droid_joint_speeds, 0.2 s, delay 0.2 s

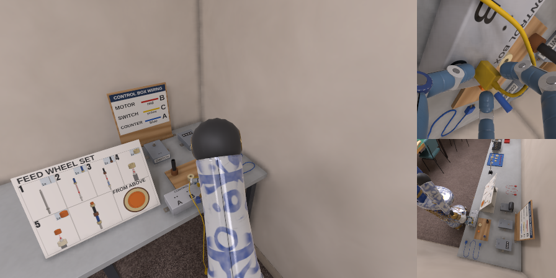R joints 19 34 -17 120 114 32 -136, 560 -219 851, 68 -1 -73, 73 0 68, 33, tips 0 -23 145, 22 13 147, -22 12 147. Torso joints 484. Base. Head -33 35. Camera 13 103 1527, 69 -45 -57, -55 -83 0

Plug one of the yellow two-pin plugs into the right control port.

[0.00, 0.00, 0.00, 0.00, 0.00, 0.00, 0.00, 0.66, 0.000, 0.000, 0.000, 0.000, 0.000, 0.000, 0.000, 0.000, 0.000, 0.000, 0.000, 0.000, 0.00, 0.00, 0.00]
